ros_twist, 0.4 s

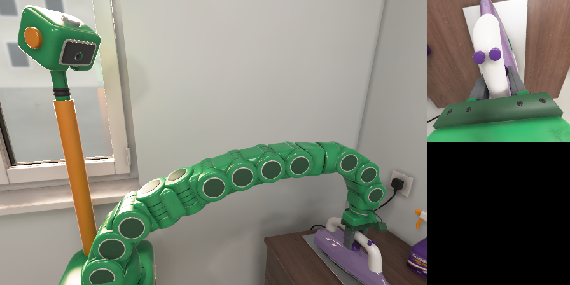R 858 -77 98, 0 -1 -100, -100 -6 0, 40. Camera 231 -617 674, 21 93 -29, 97 -22 0

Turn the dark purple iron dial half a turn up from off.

twist: {linear: {x: -0.001, y: 0.000, z: -0.001}, angular: {x: 0.00, y: 0.00, z: -0.33}}
gripper: {position: 0.055}
